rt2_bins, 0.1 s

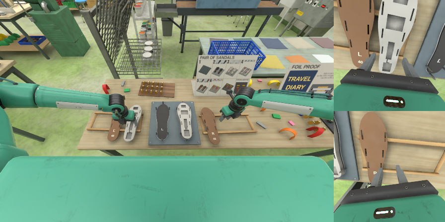R 460 -356 902, 0 1 -100, 30 -96 -1, 38. L 439 236 879, 0 0 -100, -5 -100 0, 78. Base. Head 0 57. Camera 125 0 1504, 55 0 -84, 0 -100 0

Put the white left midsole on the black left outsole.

0 128 128 128 128 128 128 167 129 129 122 128 128 128 74 128 128 128 128 128
